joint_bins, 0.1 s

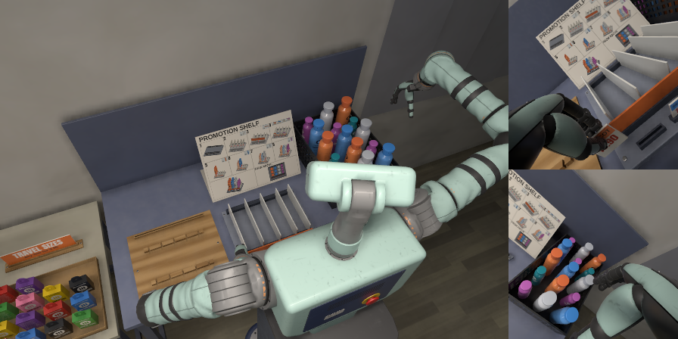R joints 45 105 -34 97 130 -90 44, 396 -482 503, -24 7 -97, 97 -8 -24, 81, tips 13 -10 103, 18 89 104, 3 90 105. L joints 21 47 -81 122 8 -82 123, 272 124 94, 7 -16 -99, -100 -1 -7, 0, tips 12 -33 104, 20 -44 105, 5 -45 105. Torso joints 438. Base. Camera -278 297 1348, 58 -22 -79, -37 -93 -1

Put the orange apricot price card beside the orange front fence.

128 128 128 128 128 128 128 255 128 128 128 128 128 128 128 128 128 128 118 127 121 127 127 129 0 128 128 128 128 128 128 128 128 128 128 128 128 128
